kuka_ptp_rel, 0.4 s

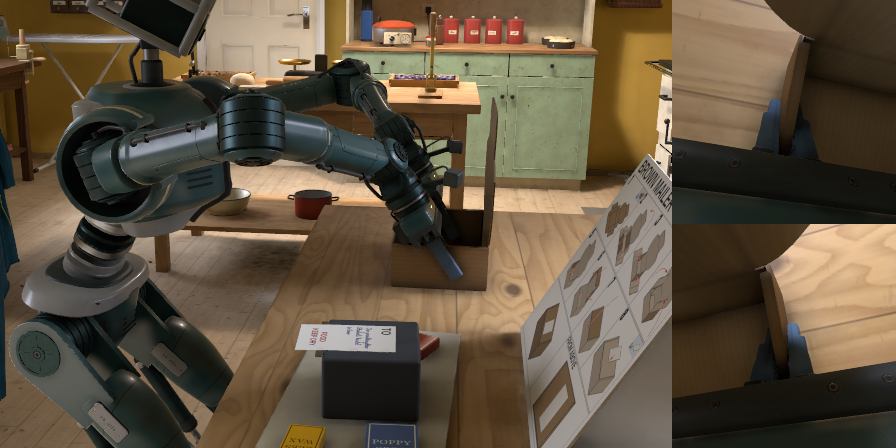R joints 111 29 -116 101 -109 59 -104, 569 -103 34, 56 4 -83, 6 -100 0, 10. L joints 105 33 -108 104 67 -71 80, 551 127 32, 53 4 -84, 6 -100 -1, 10. Torso joints 248. Base. Camera 645 -1493 500, -18 94 -27, 98 19 1

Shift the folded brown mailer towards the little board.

R: PTP_REL {A1 1.39, A2 0.70, A3 0.82, A4 0.76, A5 1.42, A6 1.14, A7 -0.39}
R: GRIP(7.1)
L: PTP_REL {A1 1.03, A2 0.12, A3 1.00, A4 0.10, A5 1.37, A6 -0.97, A7 -0.78}
L: GRIP(6.8)
